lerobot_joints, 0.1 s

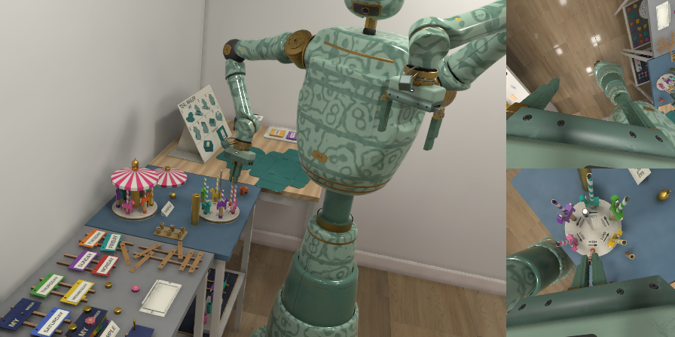R joints 37 80 -113 120 9 -42 -86, 163 -370 127, 25 6 -97, 23 -97 0, 7. L joints 5 140 2 123 161 -83 47, 300 350 593, 0 0 -100, 0 -100 0, 110. Torso joints 556. Base. Camera 1250 880 948, -62 -66 -42, -76 65 11
{"right_j1.pos": 37.4, "right_j2.pos": 79.7, "right_j3.pos": -113.2, "right_j4.pos": 120.2, "right_j5.pos": 9.0, "right_j6.pos": -42.1, "right_j7.pos": -86.5, "right_grip.pos": 7, "left_j1.pos": 5.3, "left_j2.pos": 139.9, "left_j3.pos": 1.7, "left_j4.pos": 123.2, "left_j5.pos": 161.1, "left_j6.pos": -83.4, "left_j7.pos": 47.4, "left_grip.pos": 100, "t1.pos": 555.5, "forward.pos": 0.0, "left.pos": 0.0, "turn_left.pos": 0.0}

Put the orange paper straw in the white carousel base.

{"right_j1.pos": 36.9, "right_j2.pos": 78.9, "right_j3.pos": -113.1, "right_j4.pos": 119.1, "right_j5.pos": 8.3, "right_j6.pos": -41.8, "right_j7.pos": -85.8, "right_grip.pos": 7, "left_j1.pos": 5.3, "left_j2.pos": 139.9, "left_j3.pos": 1.7, "left_j4.pos": 123.2, "left_j5.pos": 161.1, "left_j6.pos": -83.4, "left_j7.pos": 47.4, "left_grip.pos": 100, "t1.pos": 555.5, "forward.pos": 0.1, "left.pos": 0.1, "turn_left.pos": 0.0}
